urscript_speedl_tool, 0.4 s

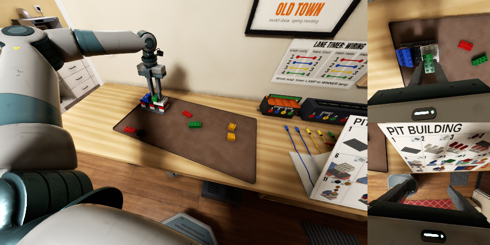R 543 246 80, 0 100 0, 92 0 -39, 128. L -153 386 587, 1 100 -1, 95 -1 -32, 30. Base. Head 23 46. Camera 499, 0 72 70, 100 0 0

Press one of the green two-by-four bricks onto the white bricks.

speedl(in_tool([0.000, 0.000, 0.000, 0.00, 0.00, 0.00]), a=5) # right
rq_move(0) # right
speedl(in_tool([0.023, -0.008, 0.013, 0.02, 0.00, 0.04]), a=5) # left
rq_move(255) # left
set_base([0.000, 0.000, 0.000])
set_head([0.00, 0.00])
